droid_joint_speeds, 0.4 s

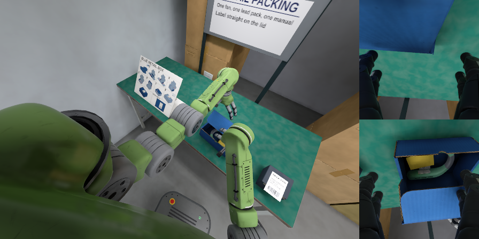R joints -28 -29 62 90 29 -127 -1, 470 -67 183, 44 -8 -90, 35 93 9, 126, tips 19 -74 147, 18 74 147, -18 74 146, -18 -74 147. L joints -13 42 31 25 42 -110 -62, 685 24 160, 11 -15 -98, 37 92 -10, 126, tips 18 74 147, 18 -74 146, -18 -74 146, -18 74 147. Torso joints 752. Base. Camera 98 32 789, 52 26 -81, 44 -90 0

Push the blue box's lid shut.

[0.00, 0.00, 0.00, 0.00, 0.00, 0.00, 0.00, 0.00, 0.000, 0.000, 0.000, 0.000, 0.000, 0.000, 0.000, 0.000, 0.000, 0.000, 0.000, 0.000, 0.00, -0.12, 0.09, 0.05, 0.02, -0.04, 0.02, 0.00, 0.000, 0.000, 0.000, 0.000, 0.000, 0.000, 0.000, 0.000, 0.000, 0.000, 0.000, 0.000, 0.000, 0.000, 0.000, 0.000]
